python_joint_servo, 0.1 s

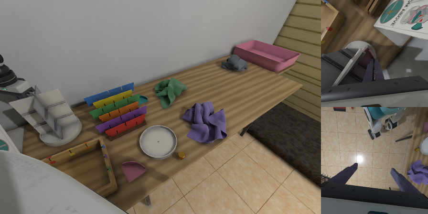R joints 112 70 -78 126 -63 111 -82, 310 -291 344, 0 0 -100, 58 81 0, 128. L joints 88 93 -100 54 98 -80 -25, 272 755 126, 1 0 -100, -26 97 0, 4. Torso joints 391. Base. Camera 143 37 584, 64 33 -69, 46 -89 0
right.servo_j([1.954, 1.223, -1.356, 2.199, -1.104, 1.942, -1.439])
right.gripper.move(0.128)
left.servo_j([1.543, 1.619, -1.751, 0.939, 1.702, -1.400, -0.429])
left.gripper.move(0.004)
torso.move(0.391)
base.move(0.000, 0.000, 0.000)

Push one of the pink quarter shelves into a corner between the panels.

left.servo_j([1.543, 1.619, -1.750, 0.936, 1.703, -1.401, -0.431])
left.gripper.move(0.022)
